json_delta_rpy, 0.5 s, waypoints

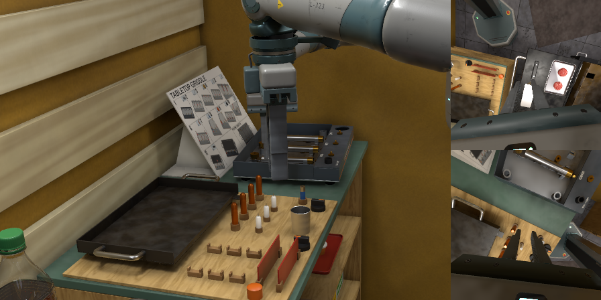R 488 -347 995, 0 -1 -100, -100 8 0, 28. L 542 328 1199, 0 1 -100, 0 100 1, 28. Base. Camera 629 1234 1528, -1 -95 -31, -100 3 -6

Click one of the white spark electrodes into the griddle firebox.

{"right": {"position": {"x": 5.2, "y": 93.2, "z": -39.1}, "rotation": {"roll": 0.5, "pitch": -0.1, "yaw": 5.9}}, "left": {"position": {"x": 0.0, "y": 0.8, "z": -0.1}}}
